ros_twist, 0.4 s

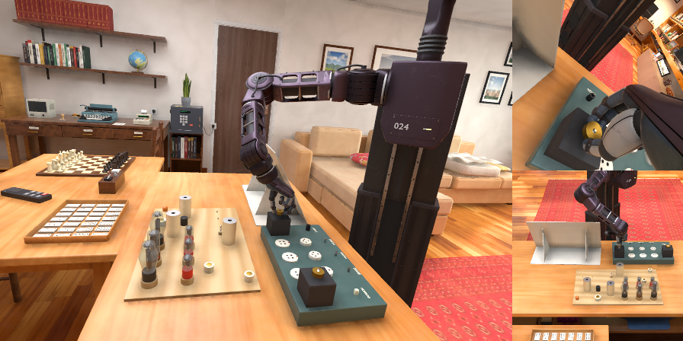R 279 -312 911, 1 -1 -100, -55 83 -1, 16, tips 12 24 105, 20 53 105, 5 52 105, -8 36 47, -18 35 43. Base. Camera 1006 -31 1259, -85 -44 -28, -48 87 8

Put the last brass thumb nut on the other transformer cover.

twist: {linear: {x: -0.002, y: 0.002, z: 0.002}, angular: {x: 0.01, y: 0.00, z: -0.74}}
gripper: {position: 0.016}
thumb: {thumb_x: -0.010, thumb_y: -0.044, thumb_z: 0.013}
index: {index_x: 0.005, index_y: 0.026, index_z: 0.009}
middle: {middle_x: -0.001, middle_y: 0.013, middle_z: 0.003}
ring: {ring_x: 0.000, ring_y: 0.000, ring_z: 0.000}
little: {little_x: 0.000, little_y: 0.000, little_z: 0.000}
cmd_vel: {linear: {x: 0.000, y: 0.000}, angular: {z: 0.000}}
